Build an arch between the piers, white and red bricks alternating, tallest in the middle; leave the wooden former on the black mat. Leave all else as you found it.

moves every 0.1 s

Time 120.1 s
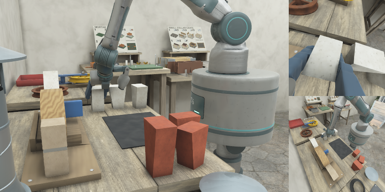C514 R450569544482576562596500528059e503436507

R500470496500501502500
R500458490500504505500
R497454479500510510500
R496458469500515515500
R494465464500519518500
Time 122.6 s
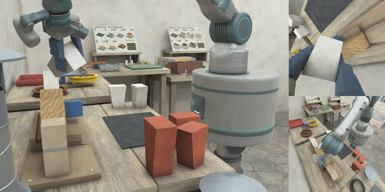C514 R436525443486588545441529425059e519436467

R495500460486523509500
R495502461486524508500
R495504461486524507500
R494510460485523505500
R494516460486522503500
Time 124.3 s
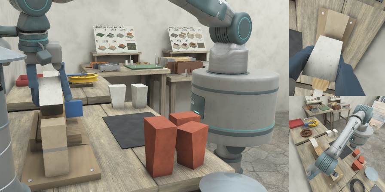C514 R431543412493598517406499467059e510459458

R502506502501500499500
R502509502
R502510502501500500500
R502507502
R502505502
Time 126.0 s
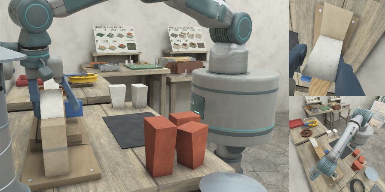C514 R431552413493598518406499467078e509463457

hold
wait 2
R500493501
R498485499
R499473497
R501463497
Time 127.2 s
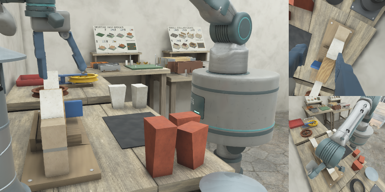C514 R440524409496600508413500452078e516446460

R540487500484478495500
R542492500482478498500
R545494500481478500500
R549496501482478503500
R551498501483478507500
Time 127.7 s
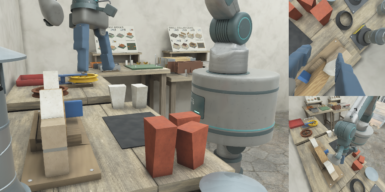C514 R465522409498597474441478423069e532419475

R553500501485479510500
R553501503487480513500
R553503504491480516500
R553504504495481518500
R552505503500481519500
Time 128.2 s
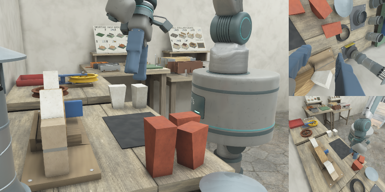C514 R493524409484588455483452414069e553404486

R551506504503480520500
R549508504506479520500
R546509504508479519500
R545510503508478518500
R544512503509478517500
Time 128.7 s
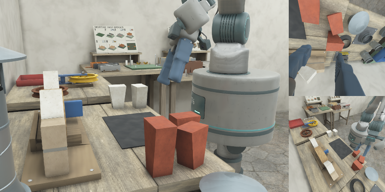C514 R519529411469584456535467412069e567399488

R542513503509478516500
R541516503510479515500
R539523502512479514500
R534529500512481511500
R519533497509488506500
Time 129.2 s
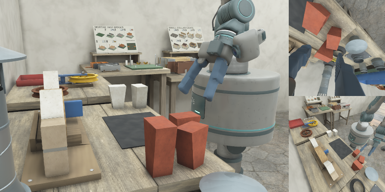C514 R539542411463584460570497429069e574402477

R505532496506495501500
R498524496
R497515497
R499506500
hold
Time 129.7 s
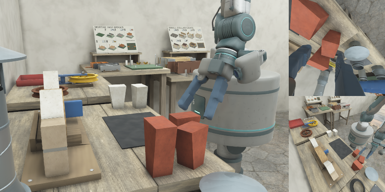C514 R538552409464585463571500430069e571408465

R501499501
hold
hold
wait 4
R501498502
hold
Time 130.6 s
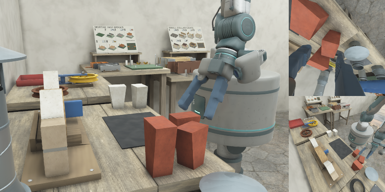C514 R538552409464585463571499430069e571408465

R500499502
hold
hold
R500503500
R500507499
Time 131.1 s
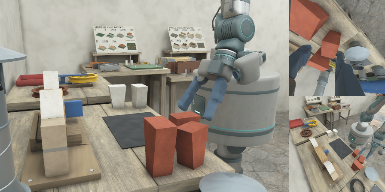C514 R538554409464586463571499430069e570409464

R498511498500501501500
R497513497
R496519496500500500500
R495523496
R494523495
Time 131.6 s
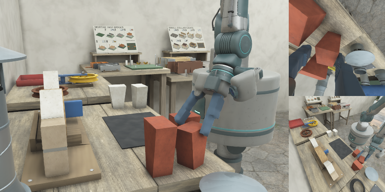C514 R535564406463586463571500429069e567416454

R495520496
R497514498
R498509500
R498506500
R498504500
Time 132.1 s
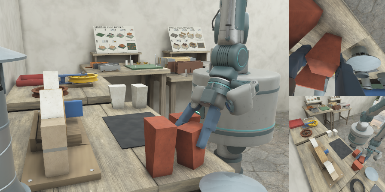C514 R533571405463585463571500430069e563423447

R500502500
R501500501
hold
R500498502500500500477
hold
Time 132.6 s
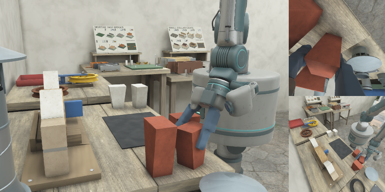C514 R533572405464585463571500430063e563424447

hold
hold
hold
hold
R501493501
R501485501
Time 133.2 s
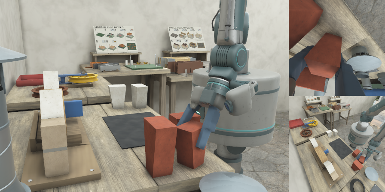C514 R533571405464586463571499429059e563423447

R501472501
R501460502
R501454501
R501454500
R500456500
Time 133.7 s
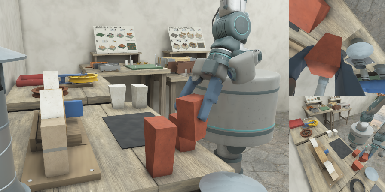C514 R533550405464586463571499429059e568409464

R499457501
R491457502497499501500
R482457504495497501500
R470462508496493500500
R461469510498489499500
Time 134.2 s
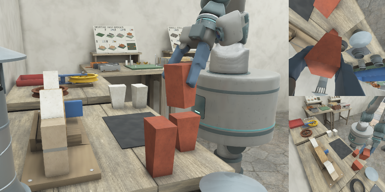C514 R523529407468584456576495436059e571399484

R456476511500487500500
R455481513501486501500
R454484514500485501500
R453486514500485501500
R452487514503483502500
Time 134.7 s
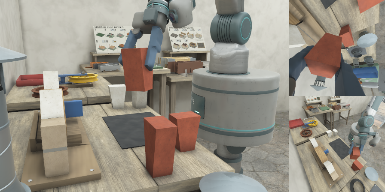C514 R497520413483584448592494460059e561399492

R453489514506482503500
R453490515508481503500
R452491515510480503500
R451493516513479504500
R450496516515479505500
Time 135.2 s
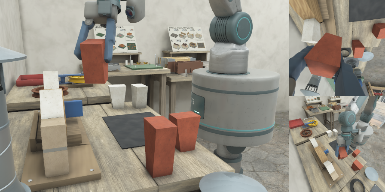C514 R470517421497593462600502498059e543407489

R451498516518480505500
R451500516520481505500
R452505515521483506500
R456512514521486505500
R468521509516491503500
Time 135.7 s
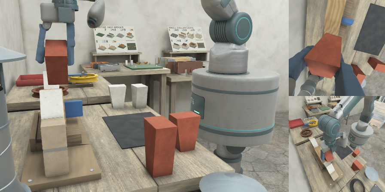C514 R444522429498600499595502530059e524424478

R480527504510495501500
R492523501
R500514499501499501500
R503504499
R502499500
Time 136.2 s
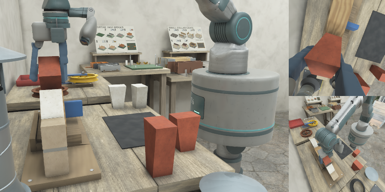C514 R440532430498600506594500533059e517433473

hold
hold
hold
hold
R501501500
R501506499499500502500
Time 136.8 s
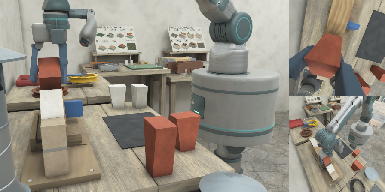C514 R440533429498600505594500533059e517433473

R501510499
R501510500
R501508501
R501505501
R501503501
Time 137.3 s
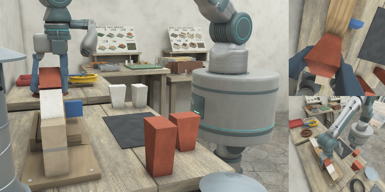C514 R440539429497600505594501533059e516435472

R501502501
R501500501
hold
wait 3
R501500501500500500519
hold
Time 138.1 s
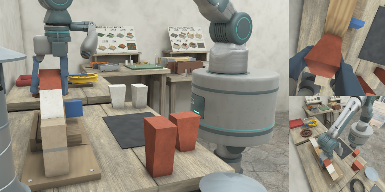C514 R440540429497600505594501533060e515436471

hold
hold
hold
hold
R503492502
R505484502
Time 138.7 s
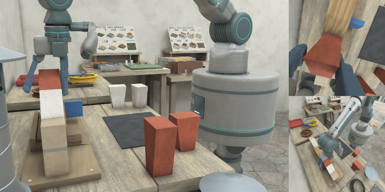C514 R440540429497600505594501533078e516436472

R505472502
R504463501
R503456500499500500500
R506455499497501500500
R519462499490504499500
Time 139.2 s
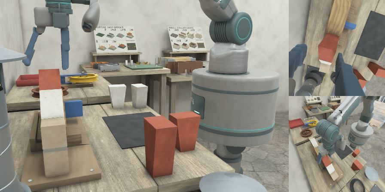C514 R442520428497600502595502532078e522427475

R534473498482508497500
R539483499477513496500
R538492498476516495500
R538499498478519495500
R538502498480521495500
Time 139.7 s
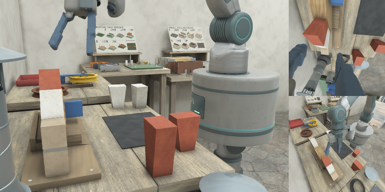C514 R462513427499594465600504506078e537409490

R540503499482523495500
R541505500484524496500
R543507500487526496500
R544509501490527496500
R546511503494527496500
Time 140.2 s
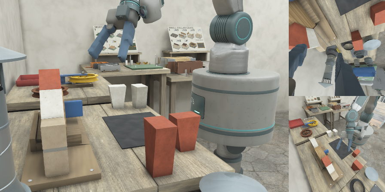C514 R484517426482581444591493460078e555400498

R548514504498526495500
R550517504502524494500
R550519504504523493500
R550520504505521494500
R549522504505520494500
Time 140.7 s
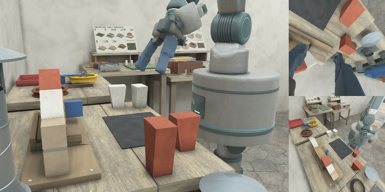C514 R511527428468585459563487423078e569396498

R547526505505519496500
R545530505506517497500
R540534503507515498500
R533539503509512498500
R518539502508507498500
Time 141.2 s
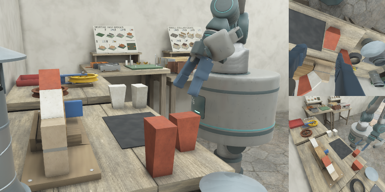C514 R533545429463591482536496407078e572401480

R504535501505503497500
R497525501
R497516501
R500507501
hold
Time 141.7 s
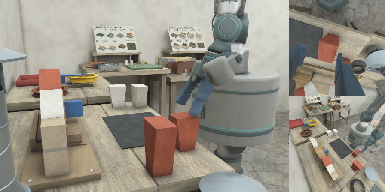C514 R533558429465593487533499406078e567408466

hold
hold
hold
R499504500
R497512499
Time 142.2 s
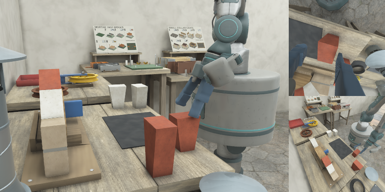C514 R533559429465593487533499406078e567409465

R495521499
R493526499
R494523501
R496516503
R498509503499499501500
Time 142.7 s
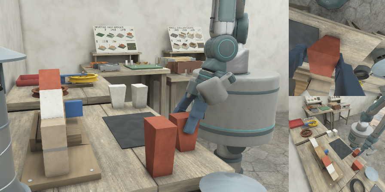C514 R530571429465593487533499406078e560418455

R499505501
R500502501500500500500
hold
R501499501
R501499501500500500468
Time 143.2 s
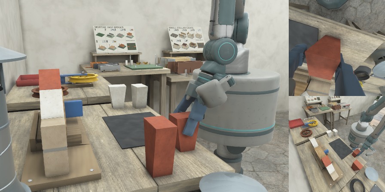C514 R529572429464592487533499406078e559419453

hold
hold
hold
hold
hold
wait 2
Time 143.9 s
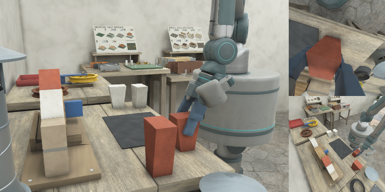C514 R529572429465593487533499406059e559419453

R501493500
R500485500499500500500
R496472503498501501500
R492461506495504501500
R481459511492510500500
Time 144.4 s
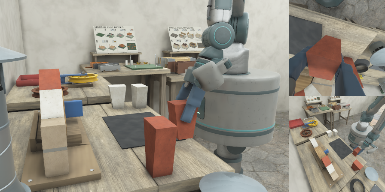C514 R527559430464592483529493405059e562411463

R469462515489516498500
R462468517488520495500
R460472518488522494500
R459475519488522493500
R458477520488521493500
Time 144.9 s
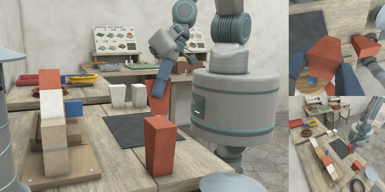C514 R505544439467591475489470405059e558402485

R457478520489520493500
R457480521489520492500
R457482522489519491500
R456483522489517491500
R457483522489516491500
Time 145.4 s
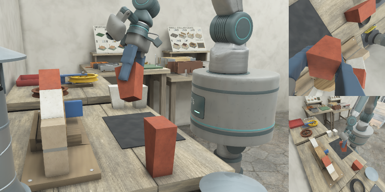C514 R480534449473590465452456424059e551401497

R457483522490515491500
R456483522492513490500
R456484521494512489500
R455484521495510489500
R455485521497509489500
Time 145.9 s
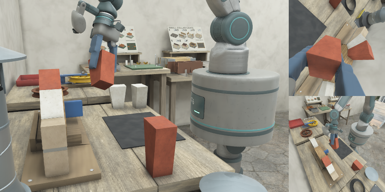C514 R455526461483589458428460444059e538406504

R456486522499509488500
R456487522501508488500
R455488522503508488500
R455489522505508489500
R455491522507508490500
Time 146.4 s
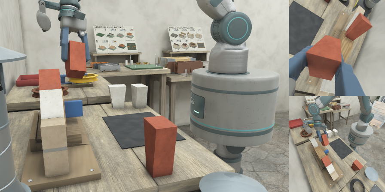C514 R430521473500594465413483454059e518419507

R456493522509508491500
R457498522509509493500
R459503520509509495500
R467513516506507497500
R476521511503504499500
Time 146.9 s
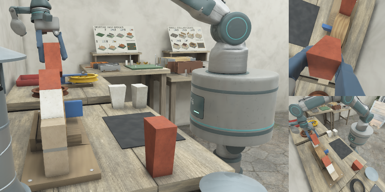C514 R408526484507598479406499466059e499443507

R488520506
R498512501
R502503499500500501500
hold
hold
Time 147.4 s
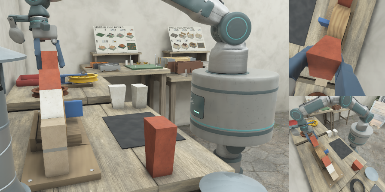C514 R406531485506598480406498467059e496448507

R502497499500500499500
R502497500
R502497500
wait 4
R503496499500500499500
hold
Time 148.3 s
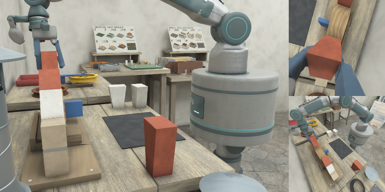C514 R406531485506598480406499467059e495448507

hold
hold
R502501500
R501506500
R501511500
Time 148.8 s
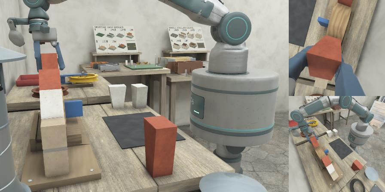C514 R406534485506598480406499467059e495449507

R501511500501501500500
R502508500
R502505500500500500500
R502504501
R502503501
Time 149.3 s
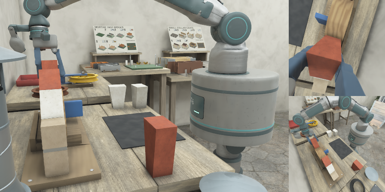C514 R406540485506598480405499468059e494451507

R502500500
hold
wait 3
R502500500500500500519
hold
hold
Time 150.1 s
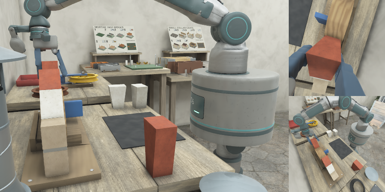C514 R406540485506598480405499468077e494451507

hold
R501499500
hold
hold
hold
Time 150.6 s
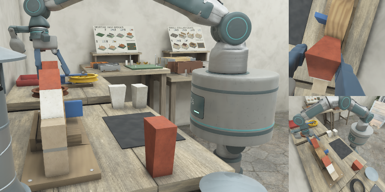C514 R406540485506598480405499468078e494452506

R500492500
R497484500
R497472502
R498462504
R500454506499500501500
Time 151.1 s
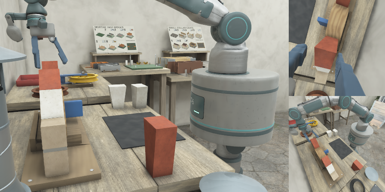C514 R404527486505598480405499467078e494450507

R504455508498500502500
R514464512495500503500
R525475515491500505500
R530486516488501508500
R531493515488502510500
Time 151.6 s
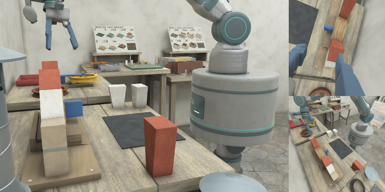C514 R415513493495594466406484470078e507430514

R531499516490504513500
R532502517492506515500
R536505519496507516500
R539508522501509516500
R542510525506510516500
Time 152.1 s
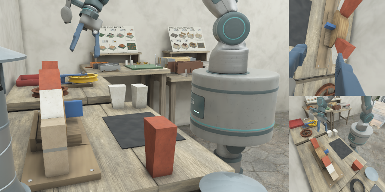C514 R433516504462584461413454484078e532409521

R545513527512511515500
R547515528518510511500
R547517528522508507500
R547519529525506504500
R547522529526505500500
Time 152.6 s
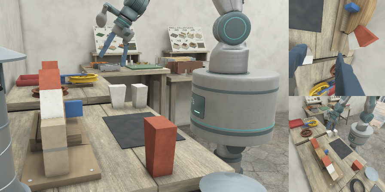C514 R457524520445583500419446478078e553399518

R546525529525503497500
R545527530525502494500
R544528530526501490500
R542529529526501485500
R536532528523501481500
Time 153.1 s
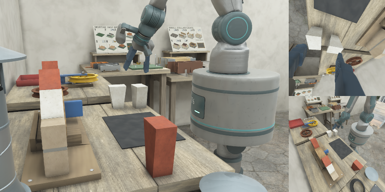C514 R481539537460582541411476461078e549400514

R530535526519502481500
R517536521512502485500
R506534515506502491500
R500526510
R499517506
